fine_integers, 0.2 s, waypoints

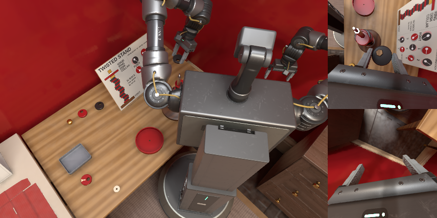R 505 -329 187, 0 0 -100, 0 100 0, 110. L 432 228 331, -27 30 -92, 72 70 1, 54. Base. Camera -400 162 1210, 50 9 -86, 16 -99 -1
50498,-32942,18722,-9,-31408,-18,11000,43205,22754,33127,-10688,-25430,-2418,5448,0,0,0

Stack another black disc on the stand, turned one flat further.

50502,-32911,18690,-16,-31415,-5,11000,35191,21313,35622,-7073,-26394,-1554,4461,-1,1,1
